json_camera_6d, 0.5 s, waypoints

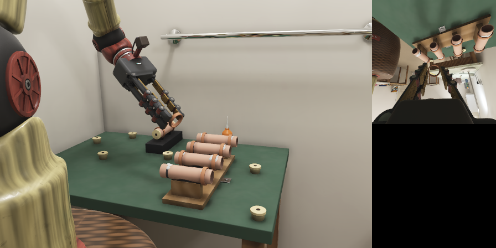R -38 -22 748, 60 73 -34, 67 -22 71, 36. Camera 336, -2 -97 -26
{"arm": {"position": [-0.038, -0.022, 0.748], "rotation": [-0.443, 0.652, 0.616, 0.671, -0.215, 0.710], "gripper": 0.036}}

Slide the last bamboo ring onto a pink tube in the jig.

{"arm": {"position": [-0.103, 0.082, 0.713], "rotation": [-0.213, 0.913, 0.349, 0.381, -0.252, 0.890], "gripper": 0.026}}
